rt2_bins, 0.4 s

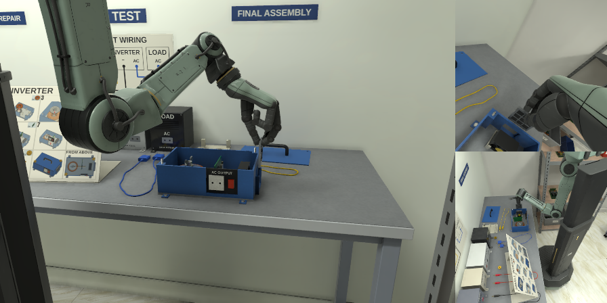R 468 196 145, 7 -3 -100, 92 -38 7, 0, tips 19 46 149, 30 66 150, 8 65 150, -14 52 68. Base. Camera 170 -611 381, 24 92 -30, 97 -25 0

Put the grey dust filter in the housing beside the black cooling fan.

0 128 128 118 129 128 120 254 128 128 128 128 128 128 128 128 128 128 128 128 128 128 128
